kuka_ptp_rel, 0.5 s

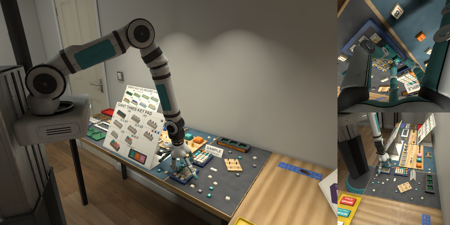R joints -2 60 106 52 7 -82, 561 44 33, 17 10 -98, 82 53 19, 40, tips 0 -17 136, 113 -37 129, 20 28 147, -20 27 147, -111 -36 131. Torso joints 872. Base. Camera 256 -787 644, 26 90 -34, 96 -29 -2

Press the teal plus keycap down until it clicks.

PTP_REL {A1 -0.34, A2 -2.38, A3 0.38, A4 -11.42, A5 1.20, A6 11.86}
GRIP(70.5)
SET_thumb({thumb_x 0.0, thumb_y -18.4, thumb_z 1.8})
